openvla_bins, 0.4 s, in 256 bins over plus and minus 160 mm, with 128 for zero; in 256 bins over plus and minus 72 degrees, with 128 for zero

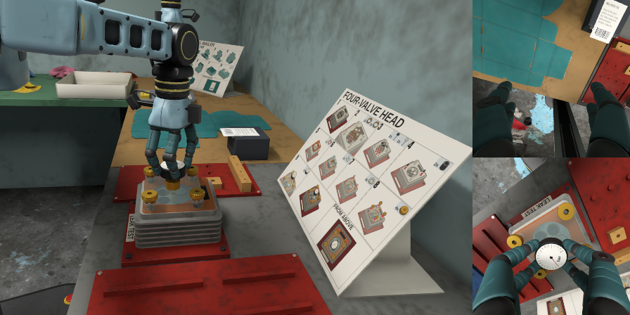R -121 15 642, -7 92 38, 30 -34 89, 32, tips 18 -24 131, 19 24 131, -19 24 130, -19 -24 130. L -205 -327 1068, -7 92 38, 48 37 -80, 112, tips 19 66 131, 19 -66 131, -19 -66 131, -19 66 131. Base. Camera 1213, 7 -92 -38

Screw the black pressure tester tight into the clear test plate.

127 128 128 130 97 115 82 128 119 130 126 143 132 126 142 131 126 114 131 128 128 128 128 128 128 255 128 128 128 128 128 128 128 128 128 128 128 128 128 128 128
